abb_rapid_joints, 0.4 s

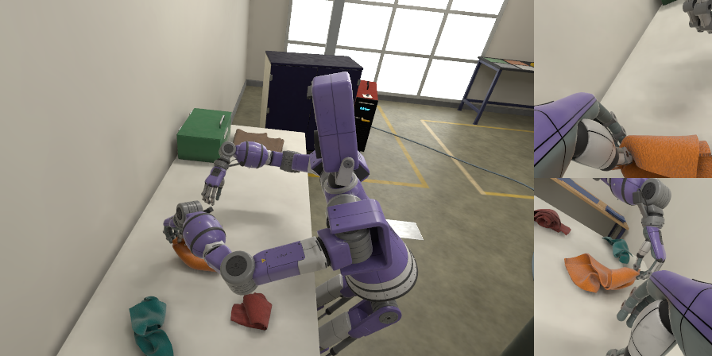R joints 65 54 -28 83 103 -77 -63, 524 -271 113, 6 19 -98, 30 93 21, 37, tips 15 21 124, 21 73 125, 4 73 125, -12 73 121. L joints 96 17 -73 74 59 -60 16, 614 -38 93, -2 2 -100, -76 64 3, 2, tips 15 -46 124, 21 -64 124, 4 -62 126, -13 -57 122. Torso joints 418. Base. Camera 318 872 991, -1 -84 -54, -99 -5 9
T_ROB_R: MoveAbsJ [65.4,54.0,-28.3,82.7,103.1,-76.7,-62.8], vmax, fine, tool0;
T_ROB_R: g_MoveTo 37.0;
T_ROB_R: Set_thumb [15.3,20.7,124.3];
T_ROB_R: Set_index [21.2,72.8,125.1];
T_ROB_R: Set_middle [3.8,72.7,125.1];
T_ROB_R: Set_ring [-12.4,73.0,121.5];
T_ROB_L: MoveAbsJ [96.2,16.5,-72.9,74.5,58.5,-60.5,16.0], vmax, fine, tool0;
T_ROB_L: g_MoveTo 1.6;
T_ROB_L: Set_thumb [15.4,-46.5,124.1];
T_ROB_L: Set_index [20.5,-64.4,124.3];
T_ROB_L: Set_middle [4.1,-61.8,126.4];
T_ROB_L: Set_ring [-12.6,-57.3,121.8];
Set_torso [418.3];
Set_base [0.0,0.0,0.0];

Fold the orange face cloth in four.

T_ROB_R: g_MoveTo 37.2;
T_ROB_R: Set_thumb [15.1,20.5,124.5];
T_ROB_R: Set_index [21.4,73.4,125.2];
T_ROB_R: Set_middle [4.6,73.2,124.4];
T_ROB_L: MoveAbsJ [93.6,12.5,-72.1,62.5,59.3,-51.9,8.0], vmax, fine, tool0;
T_ROB_L: g_MoveTo 0.0;
T_ROB_L: Set_thumb [19.8,-80.6,104.5];
T_ROB_L: Set_index [20.1,-46.2,117.7];
T_ROB_L: Set_middle [4.1,-47.1,120.1];
T_ROB_L: Set_ring [-12.5,-57.2,121.7];
Set_base [-0.1,-0.1,0.0];
